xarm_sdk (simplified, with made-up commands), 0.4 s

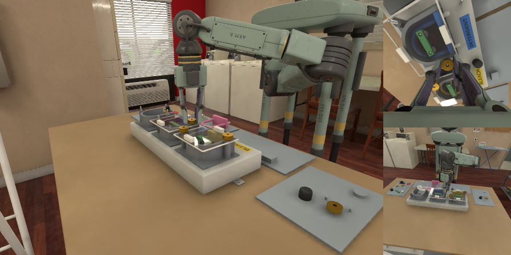R 703 10 119, 0 0 -100, -89 45 0, 24. Base. Camera 1073 501 309, -56 -75 -34, -79 61 -3
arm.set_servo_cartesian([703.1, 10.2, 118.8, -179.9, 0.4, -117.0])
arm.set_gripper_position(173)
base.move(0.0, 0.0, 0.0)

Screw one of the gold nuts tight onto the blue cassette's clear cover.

arm.set_servo_cartesian([703.0, 10.3, 118.7, -179.9, 0.3, -119.5])
arm.set_gripper_position(3)
